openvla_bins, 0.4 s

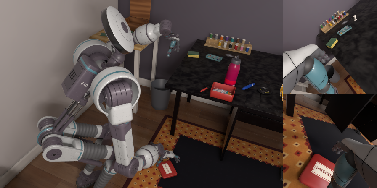R 210 564 1957, -4 82 57, 94 -16 29, 119, tips 22 -26 145, 30 142 146, 6 142 147. L 245 -325 1869, -4 83 56, -58 44 -69, 119, tips 21 12 152, 30 -128 154, 5 -128 155. Base. Camera 1643, 5 -83 -56

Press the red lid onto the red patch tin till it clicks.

127 160 150 128 129 127 255 128 128 128 128 128 128 128 128 128 128 128 128 128 128 128 255 128 128 128 128 128 128 128 128 128 128 128 128
